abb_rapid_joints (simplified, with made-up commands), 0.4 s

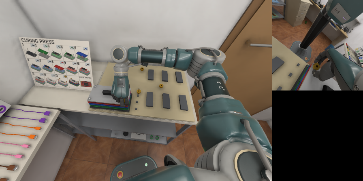R joints 82 36 -88 99 120 -93 -98, 407 -55 110, 0 1 -100, -95 32 0, 23, tips 15 28 124, 24 65 126, 6 65 125, -10 40 66, -21 39 60. Torso joints 608. Base. Head -17 53. Camera 125 -24 571, 57 -17 -80, -29 -96 0
MoveAbsJ [81.9,36.2,-88.1,99.0,119.7,-93.2,-98.1], v10, fine, tool0;
g_MoveTo 22.5;
Set_thumb [15.4,27.6,124.1];
Set_index [24.2,64.6,125.6];
Set_middle [6.0,65.5,125.3];
Set_ring [-9.7,39.8,65.9];
Set_little [-21.0,38.7,59.8];
Set_torso [608.4];
Set_base [0.0,0.0,0.0];
Set_head [-17.1,53.3];

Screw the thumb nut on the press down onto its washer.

MoveAbsJ [80.9,43.7,-87.2,104.9,118.3,-80.0,-79.5], v80, fine, tool0;
g_MoveTo 4.3;
Set_thumb [16.3,42.1,120.2];
Set_index [22.8,56.3,122.7];
Set_middle [6.3,59.4,123.1];
Set_ring [-9.7,39.8,62.9];
Set_little [-20.1,38.9,56.4];
Set_head [-17.0,53.3];
